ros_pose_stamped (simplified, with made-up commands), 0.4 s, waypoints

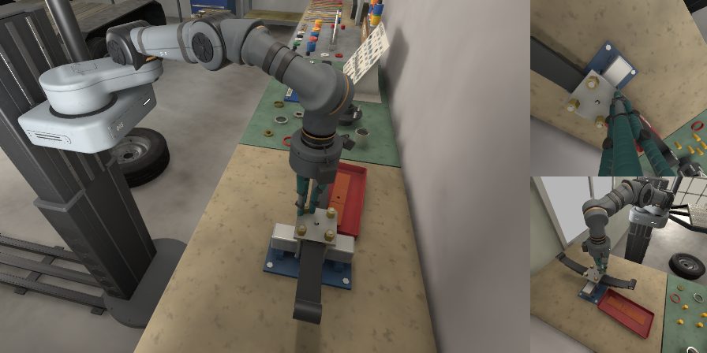R 641 -79 157, 0 1 -100, -100 9 0, 17. Base. Camera 633 -539 669, -14 72 -68, 98 21 2
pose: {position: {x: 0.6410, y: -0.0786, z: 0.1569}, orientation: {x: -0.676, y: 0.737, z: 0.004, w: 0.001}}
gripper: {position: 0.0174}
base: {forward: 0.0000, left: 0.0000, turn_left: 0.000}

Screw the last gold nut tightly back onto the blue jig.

pose: {position: {x: 0.6410, y: -0.0787, z: 0.1570}, orientation: {x: -0.680, y: 0.733, z: 0.004, w: 0.001}}
gripper: {position: 0.0296}
